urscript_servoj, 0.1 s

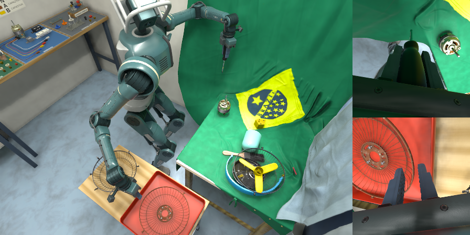R joints -47 14 63 100 60 -72 -131, 61 -587 766, 31 -7 -95, -91 28 -32, 22. L joints 85 52 -75 105 -90 101 80, 448 233 1047, 0 -1 -100, 45 -89 1, 29. Torso joints 432. Base. Camera 341 -892 1820, -12 61 -78, 99 15 -4
servoj([-0.8221, 0.2362, 1.1078, 1.7368, 1.0397, -1.2614, -2.2802]) # right
rq_move(203) # right
servoj([1.4905, 0.9004, -1.3149, 1.8413, -1.5622, 1.7612, 1.4035]) # left
rq_move(187) # left
set_torso([0.432])
set_base([0.000, 0.000, 0.0000])

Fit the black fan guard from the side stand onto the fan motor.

servoj([-0.8213, 0.2373, 1.1074, 1.7349, 1.0400, -1.2608, -2.2811]) # right
servoj([1.4912, 0.8997, -1.3147, 1.8412, -1.5618, 1.7622, 1.4044]) # left
rq_move(255) # left
set_base([0.000, 0.000, -0.0243])
